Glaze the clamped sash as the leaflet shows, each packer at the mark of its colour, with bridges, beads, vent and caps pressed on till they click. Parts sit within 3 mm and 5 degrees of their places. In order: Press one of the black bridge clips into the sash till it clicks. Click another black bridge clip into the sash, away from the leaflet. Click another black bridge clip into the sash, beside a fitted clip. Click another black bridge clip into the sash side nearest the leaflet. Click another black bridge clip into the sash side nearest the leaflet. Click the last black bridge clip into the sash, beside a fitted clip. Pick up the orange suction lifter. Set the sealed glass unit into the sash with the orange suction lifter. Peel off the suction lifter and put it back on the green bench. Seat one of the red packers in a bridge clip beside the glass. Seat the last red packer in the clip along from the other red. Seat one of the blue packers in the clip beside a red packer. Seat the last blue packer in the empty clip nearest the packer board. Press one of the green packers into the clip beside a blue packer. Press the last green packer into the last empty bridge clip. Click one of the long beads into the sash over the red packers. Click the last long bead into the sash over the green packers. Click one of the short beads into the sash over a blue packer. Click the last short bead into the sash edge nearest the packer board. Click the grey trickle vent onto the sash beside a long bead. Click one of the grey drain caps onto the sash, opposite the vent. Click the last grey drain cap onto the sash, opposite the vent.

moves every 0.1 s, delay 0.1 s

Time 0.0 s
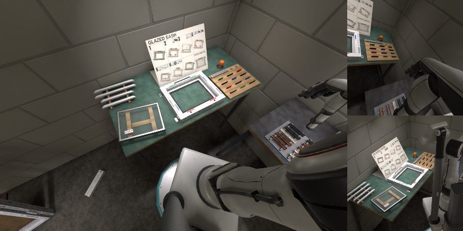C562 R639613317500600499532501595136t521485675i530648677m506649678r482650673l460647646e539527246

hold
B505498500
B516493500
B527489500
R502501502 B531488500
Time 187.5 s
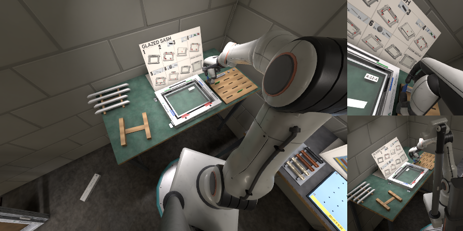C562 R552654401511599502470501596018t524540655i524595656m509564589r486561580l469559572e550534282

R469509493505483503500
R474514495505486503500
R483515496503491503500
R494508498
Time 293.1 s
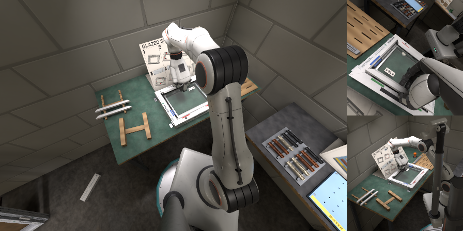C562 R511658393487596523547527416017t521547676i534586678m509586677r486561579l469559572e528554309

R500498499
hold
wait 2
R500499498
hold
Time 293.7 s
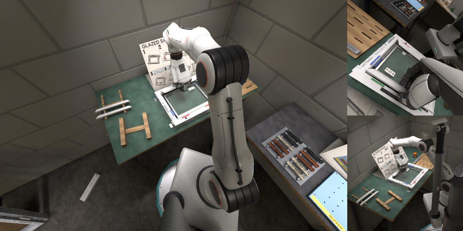C562 R511658393486596524547528416017t521547676i534586678m509586677r486561579l469559572e528554308

R501498498
hold
hold
R501504501501500498500
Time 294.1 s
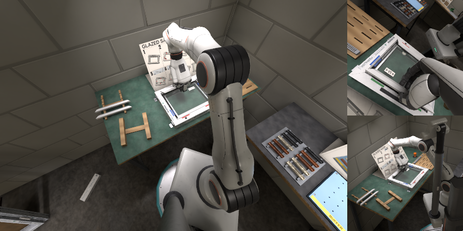C562 R511657393486596524547528416017t521547676i534586678m509586677r486561579l469559572e528554308

R501509502502501496500
R500510501502501497500
R500507499
R499503498
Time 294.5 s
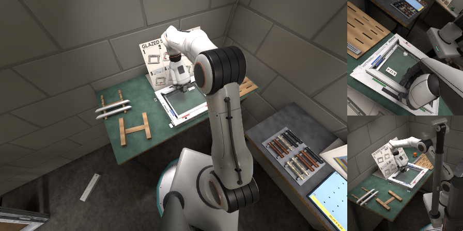C562 R511661394490596526547528416017t521547676i534586678m509586677r486561579l469559572e526555309

R498500497
R498499497
hold
hold
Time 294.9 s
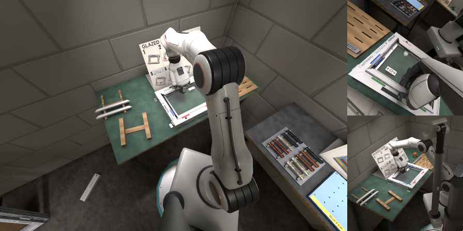C562 R511662394490596526547528416017t522547676i534586678m509586677r486561579l469559572e526555309

Rt500510498i499494498m499494498
Rt500503499i500498499m500498499
Rt500499500i500501500m500501500
Ri500502500m500502500
Rt500499500i500502500m500502500
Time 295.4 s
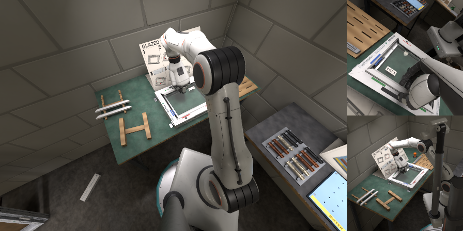C562 R511662394490596526547528416020t522545676i534587678m509587678r486561579l469559572e526555309

Rt500498500i500502500m500502500
Rt500495500i500506500m500505500r500499502l500499502
Ri500505500l500500504
Rr500497508l501497507
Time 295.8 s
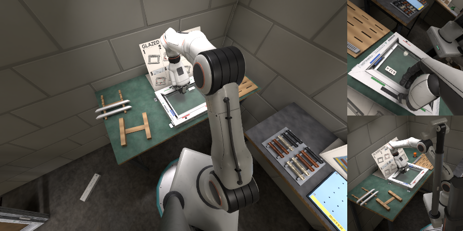C562 R510662394490596526547528416028t522542676i534591678m509591678r486560581l469559573e526555309

Rr500498505l501499504
R501498500r500496506l501498507
R501494503497499501500r500497505l501499506
R502490504494499502500l501498504
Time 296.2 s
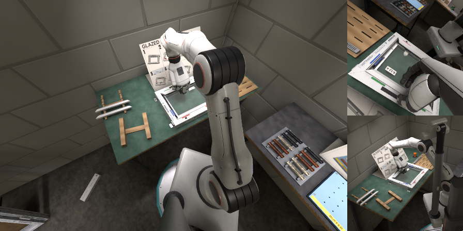C562 R511662394490596526547527416031t522540676i534593678m509593678r486556588l469557581e526556310

R504490498495499501500r500500503l501499502
R506492490r500501502
R507496486499500499500
R507500487498500498500r500501502
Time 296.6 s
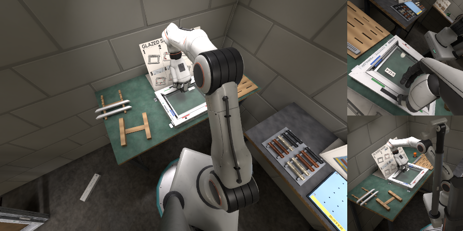C562 R512658392488597520548523415031t522540676i534593678m509593678r486556592l470555584e527555310

R505505492
R502508497
R501508498
R500506499
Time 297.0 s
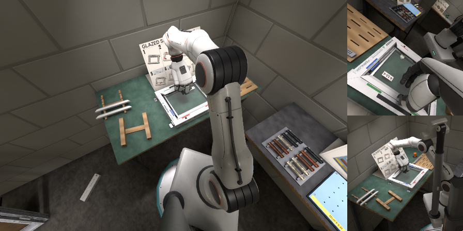C562 R514661390490598518548521415031t522540676i534593678m509593678r486556594l470555585e527555310

hold
R501504498
hold
hold
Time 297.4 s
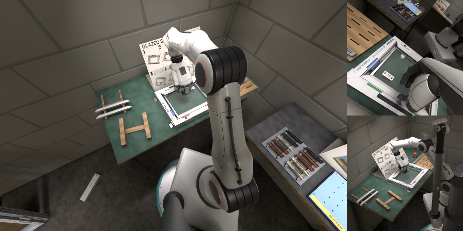C562 R514661390490598519548522415032t521539676i534593678m509593678r486556594l470555585e527555310

R498489498499499500500
R494476497498495500500t500501501
R479475494499483499500
R465485490499471499500t500501500i500499500
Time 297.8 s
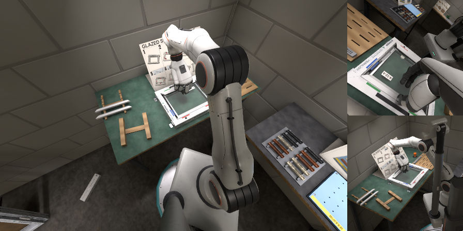C562 R511655389488598517554521418032t522540677i534593678m509593678r486556594l470555585e525553306

R457494488499467498500
R457497488499466498500t500500499
R457499488500466499500
R458499488500467499500
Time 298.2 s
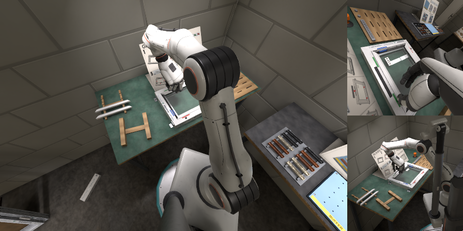C562 R493653384484598508587518455030t522541676i534592678m509593678r486556594l470555585e517551300

R457499488500466499500
R457499489501466499500t500499500
R456498488501465499500t499500500
R457498488501467500500
